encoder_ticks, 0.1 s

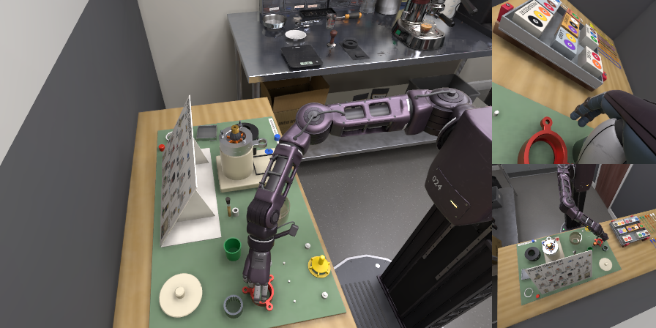R joints 84 17 -113 70 113 -32 -31, 556 42 887, -1 0 -100, 33 94 -1, 69, tips 12 -1 104, 20 80 105, 5 80 106, -9 34 55, -18 33 50. Torso joints 702. Base. Camera 635 340 1665, -10 -68 -73, -99 17 -2
3009,2240,767,2842,3338,1687,1692,69,12,-1,104,20,80,105,5,80,106,-9,34,55,-18,33,50,702,0,0,2048

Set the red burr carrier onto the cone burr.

2990,2234,773,2823,3338,1689,1678,69,12,-1,104,20,80,105,5,80,106,-9,34,55,-18,33,50,702,0,0,2048
